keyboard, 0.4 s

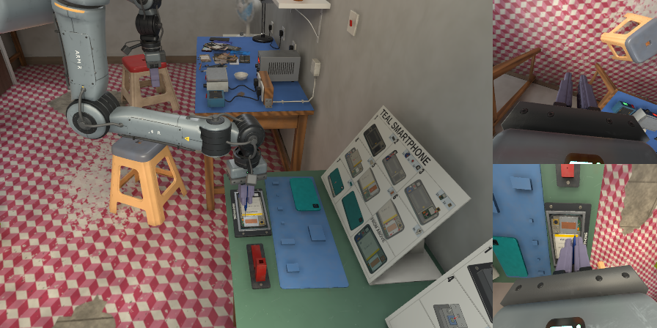R 17 636 735, 1 100 0, -95 1 -31, 7. L -324 530 1259, 0 100 -1, -31 1 95, 15. Base. Camera 721, 2 58 82, 100 -3 0

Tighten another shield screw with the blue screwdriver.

R> a1 e47 x7
